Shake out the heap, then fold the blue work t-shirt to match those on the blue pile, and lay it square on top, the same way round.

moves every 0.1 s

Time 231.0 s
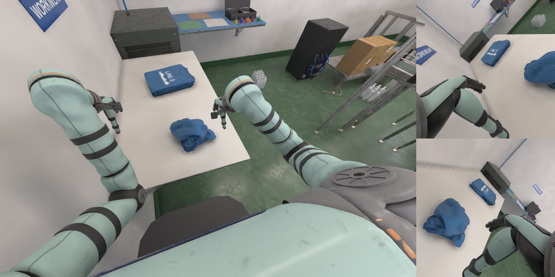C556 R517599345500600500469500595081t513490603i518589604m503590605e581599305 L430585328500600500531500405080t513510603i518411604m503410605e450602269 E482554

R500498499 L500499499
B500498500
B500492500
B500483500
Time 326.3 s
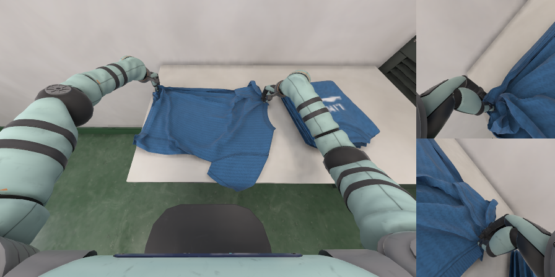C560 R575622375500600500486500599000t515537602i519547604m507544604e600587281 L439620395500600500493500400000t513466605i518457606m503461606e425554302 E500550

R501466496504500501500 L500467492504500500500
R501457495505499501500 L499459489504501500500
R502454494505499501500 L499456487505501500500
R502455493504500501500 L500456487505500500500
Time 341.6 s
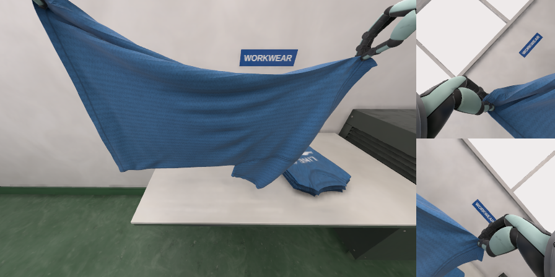C532 R588499333499587550499450587000t515538602i519547604m507544604e621536276 L431478332508582557489558419000t513466605i518457606m503462605e390505249 E500522

B453500500
B463500500
B474500500
B487500500
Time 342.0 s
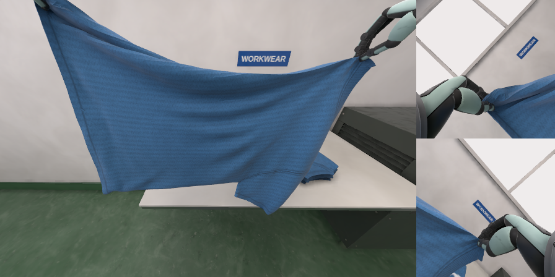C532 R588499334499587550499450587000t515538602i519547604m507544604e621537275 L431478332508581557489558419000t513466605i518457606m503462605e390506248 E500522

hold
hold
hold
hold
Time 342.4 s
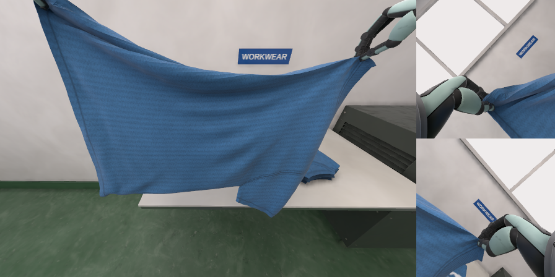C532 R588500333499587549499451587000t515538602i519547604m507544604e621536271 L431479332508582557489557419000t513466605i518457606m503462605e390505244 E500522

hold
hold
hold
hold
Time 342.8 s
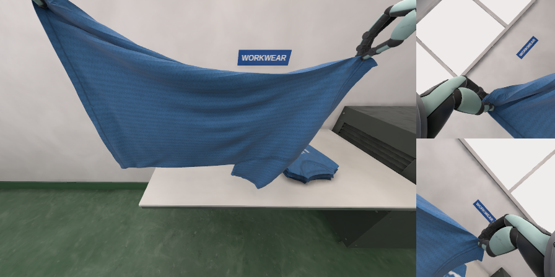C532 R588499333499587550499450587000t515538602i519547604m507544604e621536273 L431478332508582557489558419000t513466605i518457606m503462605e390505246 E500522

hold
hold
hold
hold
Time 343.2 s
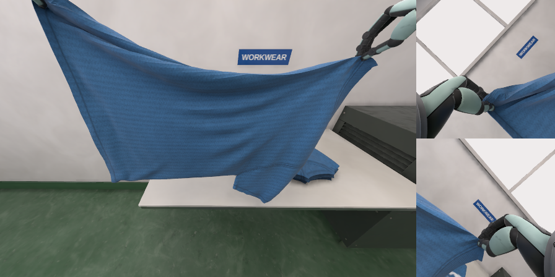C532 R588500333499587550499450587000t515538602i519547604m507544604e621536272 L431478332508582557489558419000t513466605i518457606m503462605e390505245 E500522

hold
hold
hold
hold
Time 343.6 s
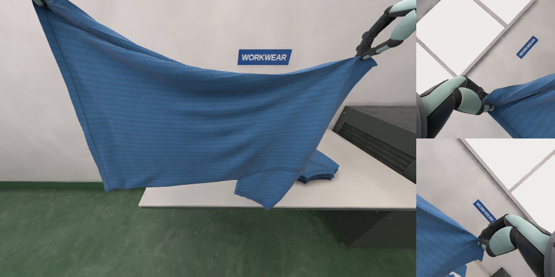C532 R588500333499587550499450587000t515538602i519547604m507544604e621536272 L431478332508582557489558419000t513466605i518457606m503462605e390505245 E500522

hold
hold
hold
hold
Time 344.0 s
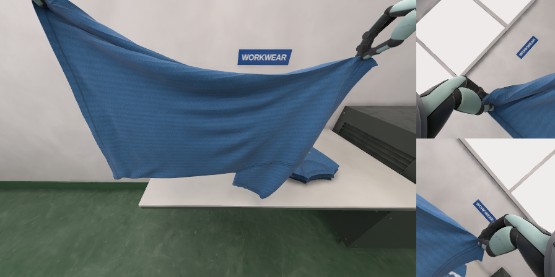C532 R588500333499587550499450587000t515538602i519547604m507544604e621536272 L431478332508582557489558419000t513466605i518457606m503462605e390505245 E500522

R500506495 L499505495499500500500
R500515490499501500500 L499513490498500500500
R501524486497502500500 L498521486497500501500
R502531483497502500500e515516482 L497527483496500501500
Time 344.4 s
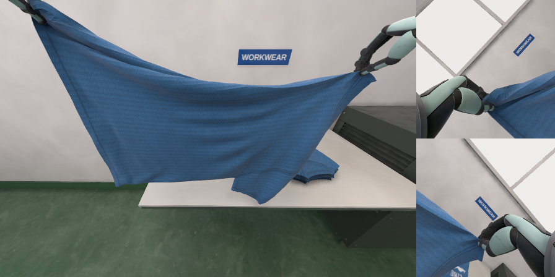C532 R588509329500588548501452588000t515538602i519547604m507544604e625539268 L431486328507584554489555417000t513466605i518457606m503462605e387508242 E500522

R501534484497502500500e514517482 L497531484495500501500
R501534486496502500500e512516483 L498531486494500500500
R501536490495502500500e510518486 L498532491494500500500
R501536495496502500500e508521489 L498533495495500501500
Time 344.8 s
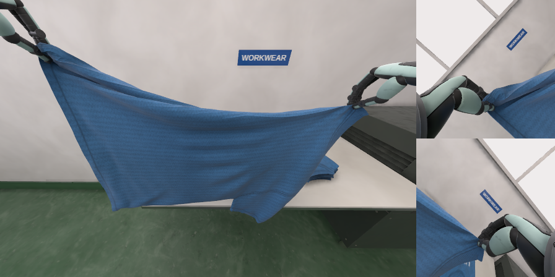C532 R588525324502590543503457590000t515538602i519547604m507544604e631548260 L430501323506587548489548413000t513466605i518457606m503462605e382515237 E500522

R501536498496502500500e505521492 L499534498495500501500
R500537499495501501500e503523494 L500534499495500500500
R500539499495501501500e502527495 L499537499496500501500
R501539499496501500500e500529496 L499537499496501501500
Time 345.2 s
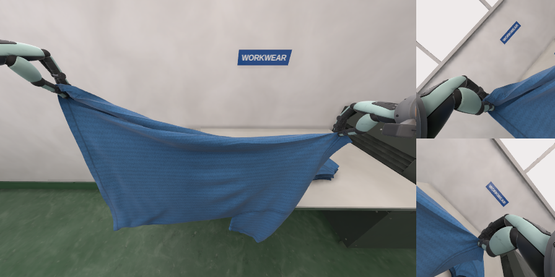C532 R588543324502593538506462592000t515538602i519547604m507544604e633559257 L429518323505590543488543410000t513466605i518457606m503462605e379520234 E500522

R501539500496501500500e499529495 L499538499496500500500
R500539500496501500500e498529495 L499538500496500500500
R500538500496500500500e496529495 L500538500496500501500
R500538501496500500500e495529494 L500537500496500501500
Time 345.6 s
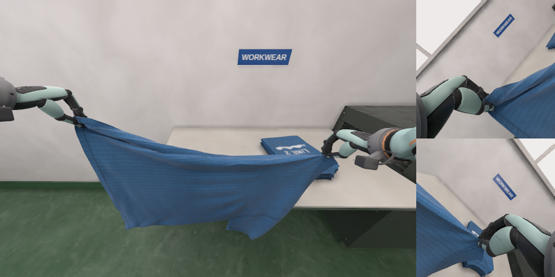C532 R589558324502594533506467594000t515538602i519547604m507544604e632572254 L429534323505592538488538408000t513466605i518457606m503462605e377524231 E500522

R500536501496501500500e494527494 L500535501496500500500
R500535500496501500500e494526494 L500534501496500500500
R500533501496501500500e493524494 L500532501496500501500
R500531503496501500500e492522496 L499531503496500501500
